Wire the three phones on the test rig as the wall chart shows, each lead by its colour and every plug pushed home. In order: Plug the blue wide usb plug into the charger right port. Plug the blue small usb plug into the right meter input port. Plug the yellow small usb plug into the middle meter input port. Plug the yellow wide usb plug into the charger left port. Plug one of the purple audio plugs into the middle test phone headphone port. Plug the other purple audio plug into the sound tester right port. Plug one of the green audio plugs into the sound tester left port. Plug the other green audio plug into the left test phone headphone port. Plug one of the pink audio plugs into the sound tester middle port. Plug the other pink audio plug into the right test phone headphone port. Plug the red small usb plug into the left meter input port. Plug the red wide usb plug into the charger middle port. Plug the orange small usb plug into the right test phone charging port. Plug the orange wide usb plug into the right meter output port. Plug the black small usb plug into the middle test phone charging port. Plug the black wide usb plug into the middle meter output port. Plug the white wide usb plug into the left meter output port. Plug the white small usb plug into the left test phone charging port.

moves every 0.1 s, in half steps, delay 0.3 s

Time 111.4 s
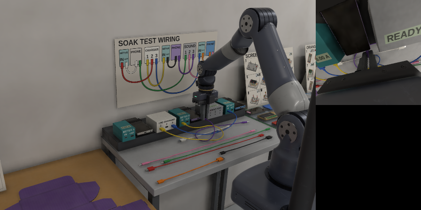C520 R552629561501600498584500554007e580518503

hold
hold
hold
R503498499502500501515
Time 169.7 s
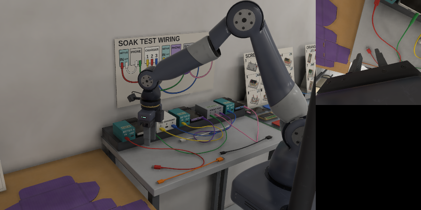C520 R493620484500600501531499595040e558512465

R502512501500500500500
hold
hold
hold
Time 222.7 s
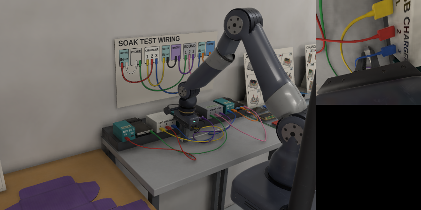C520 R528642535496600507446493584015e565518492

R503438499
R501438498500502500500
R501436496500506500500
R503432492498508499500
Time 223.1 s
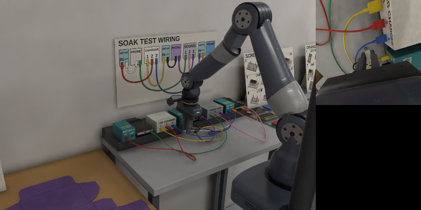C520 R530632536496600507446492584015e570514489

R501426490496510499500
R499424489496512499500
R499426489496514499500
R500426487496516499500
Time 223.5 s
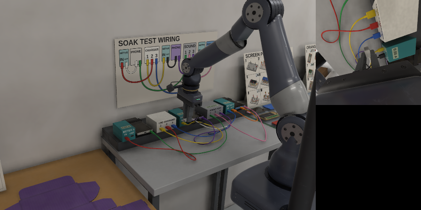C520 R530617535497600506450493587015e576508482

R498426487496516499500
R498424487496514499500
R500424487494514498500
R499424489496514499500
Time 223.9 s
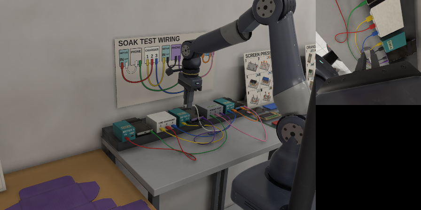C520 R529601532498600504461496592015e581505476

R499432489496514499500
R501446490496510499500
R500466494498506499500
R501482498500504500500
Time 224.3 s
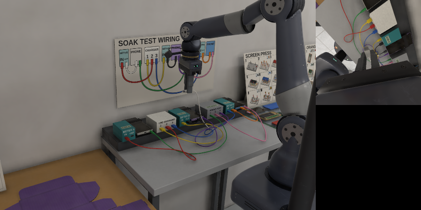C520 R529584530499600502471498596015e585502471

hold
R503498499
hold
hold
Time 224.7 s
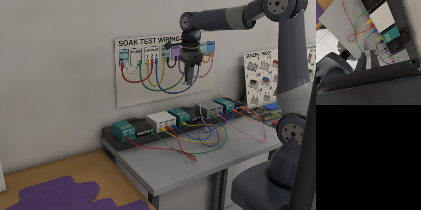C520 R529578528500600500475500597015e586502469

R502498501
hold
R508494507
R518488517
R525482526
R528478529
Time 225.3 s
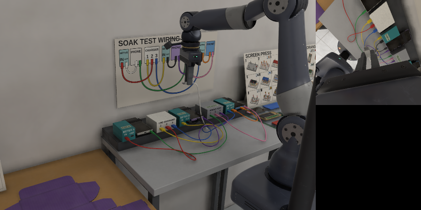C520 R529578529500600500475500597015e586502469

R528478529
R528478529
R524474527501500498500
R522468522
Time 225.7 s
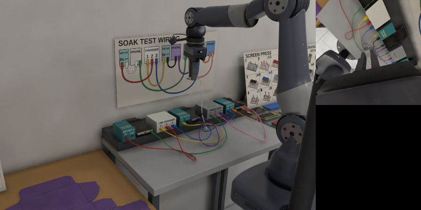C520 R534574534500600500475500597015e588502470

R516466514
R510464508
R505462504
R504462501
